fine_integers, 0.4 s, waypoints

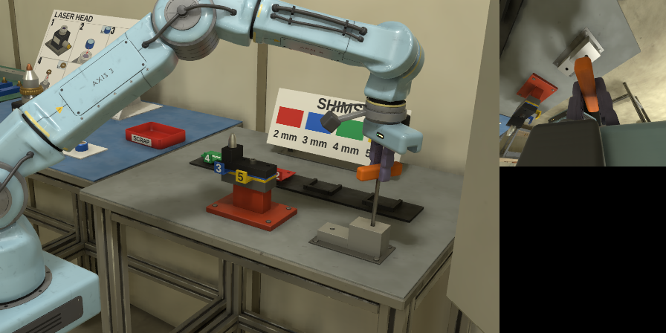R 473 -473 151, -1 4 -100, -49 -87 -3, 17. Base. Camera -461 -858 522, 77 53 -35, 57 -82 2
47342,-47257,15100,-30071,7925,282,1672,0,0,0

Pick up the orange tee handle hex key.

47428,-44991,21195,-30159,7532,263,0,0,-4,0
